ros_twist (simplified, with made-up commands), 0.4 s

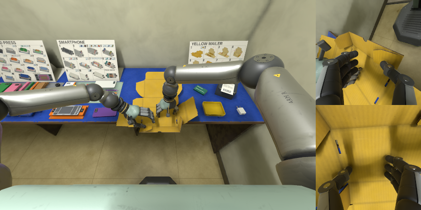R 549 -55 21, 6 2 -100, -2 100 2, 79, tips 0 -49 145, 23 48 146, 0 47 147, -23 48 147. L 455 56 67, -11 -71 -69, -31 69 -66, 53, tips 0 38 146, 23 -33 147, 0 -33 147, -23 -33 147. Base. Head 0 52. Camera 128 1 643, 61 0 -79, 0 -100 0

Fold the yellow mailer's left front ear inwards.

right_twist: {linear: {x: -0.001, y: 0.001, z: 0.001}, angular: {x: 0.00, y: 0.00, z: 0.00}}
right_gripper: {position: 0.078}
right_thumb: {thumb_x: 0.000, thumb_y: 0.000, thumb_z: 0.000}
right_index: {index_x: 0.000, index_y: 0.000, index_z: 0.000}
right_middle: {middle_x: 0.000, middle_y: 0.000, middle_z: 0.000}
right_ring: {ring_x: 0.000, ring_y: 0.000, ring_z: 0.000}
left_twist: {linear: {x: 0.036, y: 0.083, z: 0.055}, angular: {x: -0.33, y: -0.46, z: 0.19}}
left_gripper: {position: 0.052}
left_thumb: {thumb_x: 0.000, thumb_y: -0.006, thumb_z: -0.003}
left_index: {index_x: 0.000, index_y: 0.000, index_z: 0.000}
left_middle: {middle_x: 0.000, middle_y: 0.000, middle_z: 0.000}
left_ring: {ring_x: 0.000, ring_y: 0.000, ring_z: 0.000}
cmd_vel: {linear: {x: 0.000, y: 0.000}, angular: {z: 0.000}}
head: {pan: 0.00, tilt: 0.00}
